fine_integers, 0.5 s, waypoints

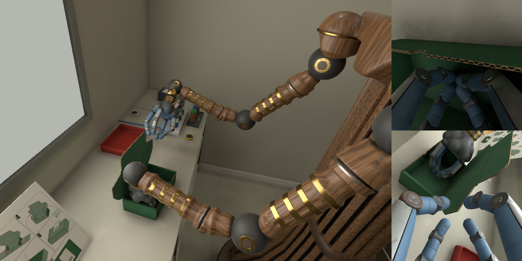R 740 -189 209, 14 81 -57, 99 -17 0, 41, tips 0 -30 178, 30 0 179, 0 30 178, -31 0 179. L 696 26 21, -7 -43 -90, -59 75 -31, 10, tips 0 11 175, 18 0 179, 0 -18 179, -13 -3 176. Base. Camera 501 673 846, 4 -83 -56, -98 -13 12
74006,-18873,20890,-17974,-15172,-9400,4110,0,-3031,17838,3016,-33,17866,-4,3040,17847,-3069,7,17894,69616,2643,2119,8721,-27413,5916,987,0,1131,17515,1789,19,17898,-11,-1815,17902,-1326,-260,17641,0,0,0

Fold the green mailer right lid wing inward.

73993,-17395,19142,-17892,-15384,-9304,1441,0,-1458,17458,985,-34,17219,-5,1088,17245,-922,6,17235,69562,2457,1257,8717,-27381,5928,2600,0,2830,18372,1777,28,17899,22,-1838,17933,-2528,336,18166,13,-1,-2
